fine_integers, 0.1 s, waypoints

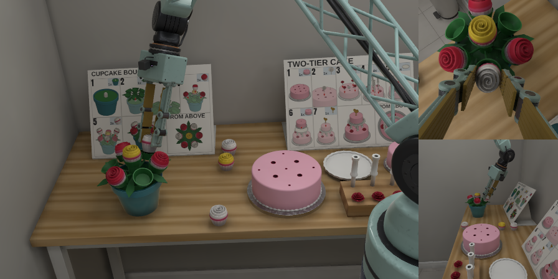R 649 -474 188, 23 39 -89, 72 -68 -11, 44. Base. Camera 404 745 930, 5 -85 -53, -100 -2 -7
64858,-47436,18815,-25959,-10730,-5356,4392,0,0,0

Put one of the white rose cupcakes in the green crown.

65064,-47085,18246,-26025,-10681,-5299,4327,42,-9,3
